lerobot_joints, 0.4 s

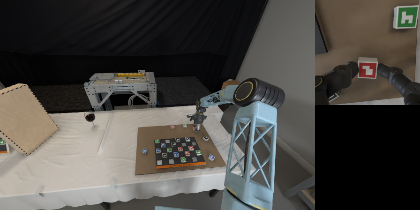R joints 23 48 25 90 -25 47 13, 793 -87 796, 0 0 -100, 100 -3 0, 28, tips 0 -27 175, 30 109 169, 0 24 178, -30 108 169. Torso joints 416. Base. Head 5 35. Camera 28 210 1584, 81 6 -58, 8 -100 0
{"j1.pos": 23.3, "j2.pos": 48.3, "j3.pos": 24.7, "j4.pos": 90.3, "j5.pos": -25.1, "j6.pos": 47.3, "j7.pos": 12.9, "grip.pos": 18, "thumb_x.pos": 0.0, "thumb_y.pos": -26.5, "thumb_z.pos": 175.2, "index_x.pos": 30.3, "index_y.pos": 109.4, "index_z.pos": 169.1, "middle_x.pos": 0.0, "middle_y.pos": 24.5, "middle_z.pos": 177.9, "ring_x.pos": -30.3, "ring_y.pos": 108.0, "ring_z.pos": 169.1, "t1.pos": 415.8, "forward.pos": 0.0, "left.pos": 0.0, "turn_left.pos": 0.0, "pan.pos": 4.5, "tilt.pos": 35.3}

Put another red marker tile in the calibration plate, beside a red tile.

{"j1.pos": 21.7, "j2.pos": 37.8, "j3.pos": 20.5, "j4.pos": 105.7, "j5.pos": -19.5, "j6.pos": 40.0, "j7.pos": 35.6, "grip.pos": 8, "thumb_x.pos": 0.0, "thumb_y.pos": -10.8, "thumb_z.pos": 169.0, "index_x.pos": 30.3, "index_y.pos": 100.3, "index_z.pos": 173.8, "middle_x.pos": 0.0, "middle_y.pos": -2.5, "middle_z.pos": 166.9, "ring_x.pos": -30.3, "ring_y.pos": 97.9, "ring_z.pos": 175.5, "t1.pos": 416.1, "forward.pos": 0.0, "left.pos": 0.0, "turn_left.pos": 0.0, "pan.pos": 4.5, "tilt.pos": 35.3}
